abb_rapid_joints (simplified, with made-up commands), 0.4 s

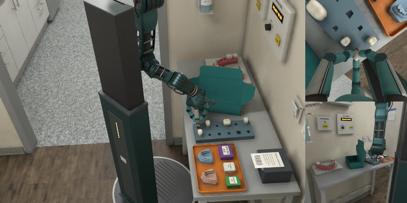R joints 96 -20 121 39 -82 101, 120 -244 69, -3 -17 -99, -94 34 -3, 15, tips 0 -15 152, 14 8 152, -14 8 152. Torso joints 818. Base. Camera -745 -1003 1135, 48 61 -63, 74 -67 -7
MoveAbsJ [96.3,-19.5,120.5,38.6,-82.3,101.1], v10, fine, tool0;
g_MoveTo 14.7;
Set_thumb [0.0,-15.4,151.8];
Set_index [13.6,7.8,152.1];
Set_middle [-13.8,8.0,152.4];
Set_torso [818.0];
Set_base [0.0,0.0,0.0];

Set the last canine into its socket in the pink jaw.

MoveAbsJ [96.3,-19.4,122.8,38.4,-84.2,102.6], v30, fine, tool0;
g_MoveTo 0.3;
Set_thumb [0.0,-0.5,144.5];
Set_index [-5.8,-3.8,139.7];
Set_middle [6.7,-3.7,139.9];
Set_base [-0.3,0.0,0.0];
